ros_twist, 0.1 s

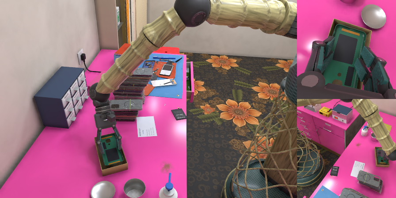R 865 -442 65, 17 54 -82, 95 -30 0, 60. Camera 1152 179 795, -50 -64 -59, -79 61 1

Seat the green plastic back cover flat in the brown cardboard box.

twist: {linear: {x: 0.002, y: -0.002, z: -0.095}, angular: {x: 0.00, y: 0.00, z: 0.00}}
gripper: {position: 0.059}
